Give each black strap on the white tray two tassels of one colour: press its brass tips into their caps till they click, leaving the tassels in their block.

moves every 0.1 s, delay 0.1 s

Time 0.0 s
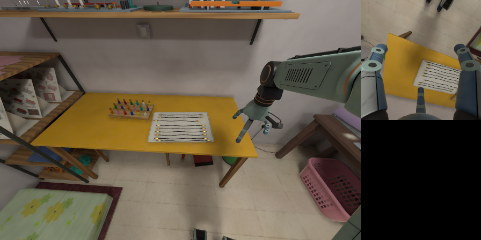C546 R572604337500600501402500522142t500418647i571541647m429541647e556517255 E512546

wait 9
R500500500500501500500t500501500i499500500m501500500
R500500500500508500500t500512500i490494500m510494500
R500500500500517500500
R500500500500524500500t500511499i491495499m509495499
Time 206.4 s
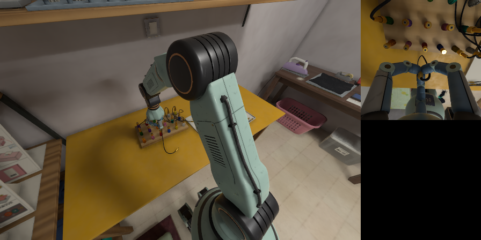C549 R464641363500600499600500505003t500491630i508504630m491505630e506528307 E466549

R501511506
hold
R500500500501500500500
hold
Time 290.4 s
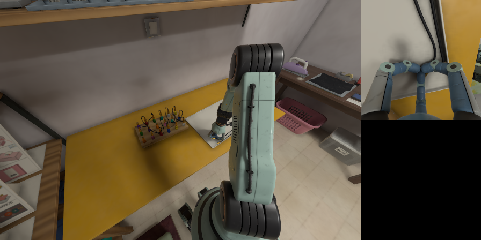C549 R558677365500600500474500404010t500487633i511507633m489506632e545537328 E466549

Ri502501500
hold
hold
hold
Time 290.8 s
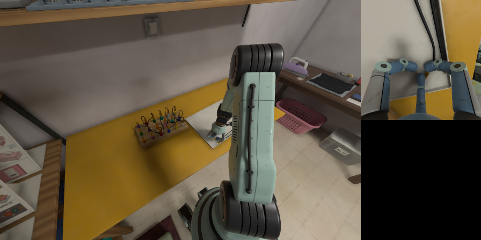C549 R558677365500600500474500404017t500484633i514508633m486508632e545537328 E466549

R500499500
R500491500
R500485500
R500489500
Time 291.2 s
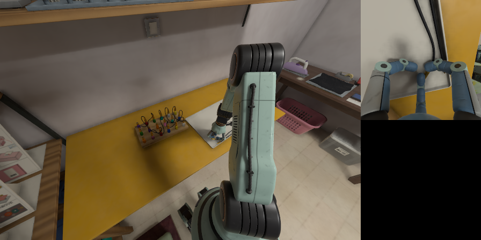C549 R558676365500600500474500404017t500484633i514508633m486508632e545536326 E466549

R500496500500500501500
hold
hold
R501486500
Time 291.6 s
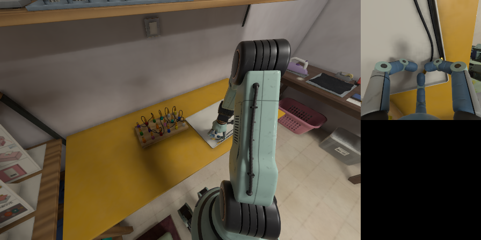C549 R558673365499600500474500404017t500484633i514508633m486509632e545534325 E466549

R501472500
R501467499500499501500
R501469499
R501481500
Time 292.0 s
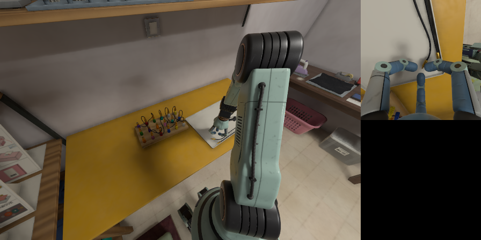C549 R559661365499600501475500403017t500484633i514508633m486509632e544527316 E466549

R500494500500500500500
hold
hold
R500486501500500501500
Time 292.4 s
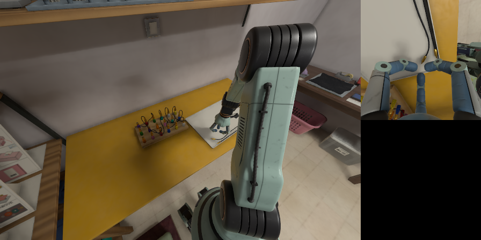C549 R559658365499600501475500403017t500484633i514508633m486509632e543526315 E466549

R500481501
R500489500
hold
hold
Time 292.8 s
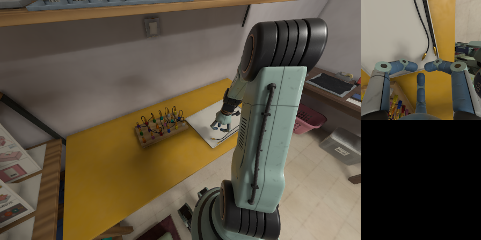C549 R559653365498600501475500403017t500484633i514508633m486509632e543523312 E466549

hold
R505503489501490500500
R509507479501479500500
R510514478501472499500
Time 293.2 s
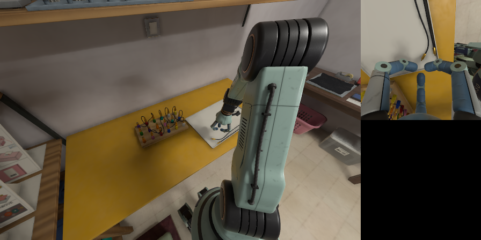C549 R560653363498600501481500402017t500484633i514508633m486509632e543523311 E466549

R509521482501467499500
R506528487500465499500
R504532491499467499500
R502530494499479499500
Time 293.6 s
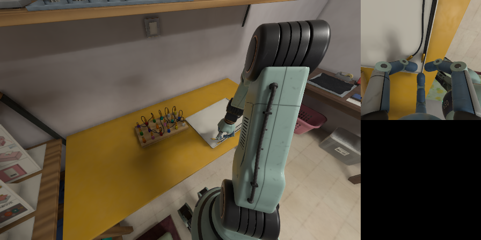C549 R563662355499600501527501404017t500484633i514508633m486509632e546525314 E466549

R501524498
R500513499500499500500
R500504500
R500501500
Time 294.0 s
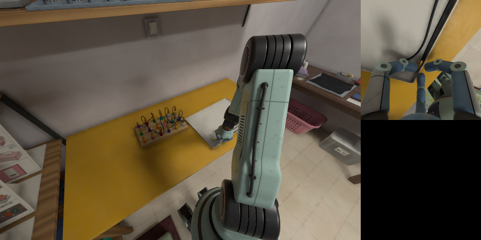C549 R564672353499600500545500411017t500484633i514508633m486509632e548531321 E466549

hold
R500500500500499500500
R500502500500496500500
R500504499501494499500
